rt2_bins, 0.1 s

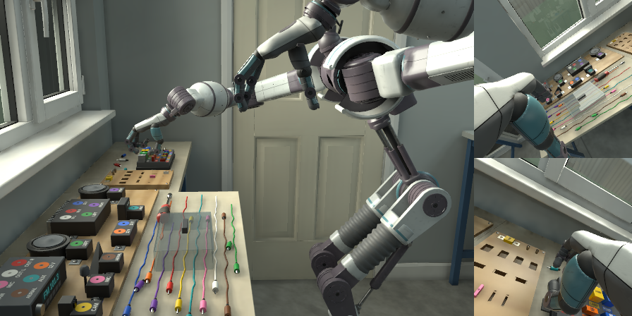R 801 -159 71, 14 11 -98, 99 -7 13, 16, tips 23 33 133, 27 84 135, 9 55 92. L 363 582 369, 0 0 -100, -100 0 0, 119, tips 22 14 152, 30 -130 154, 6 -130 154. Base. Camera 445 1503 487, 0 -97 -25, -100 0 0

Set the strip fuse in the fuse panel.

0 138 143 128 127 130 130 225 128 128 128 128 127 128 128 128 128 128 128 128 128 128 128 0 128 128 128 128 128 128 128 128 128 128 128 128
